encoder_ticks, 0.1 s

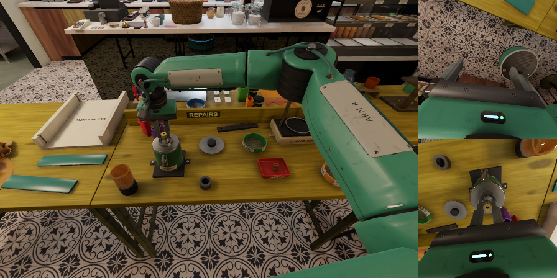R joints 101 7 -101 78 -77 83 75, 611 62 163, 0 -1 -100, 9 100 -1, 20. L joints -53 83 79 112 96 -115 17, 378 570 274, 0 0 -100, 0 -100 0, 110. Torso joints 584. Base. Head -10 44. Camera 133 -12 579, 71 -12 -70, -17 -99 0
3194,2123,898,2936,1167,2994,2897,20,1442,2998,2947,3324,3144,739,2246,110,584,0,0,2048,1935,2548

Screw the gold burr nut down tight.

3203,2122,882,2933,1182,2976,3209,0,1441,2999,2946,3323,3144,739,2246,110,584,0,0,2048,1936,2548
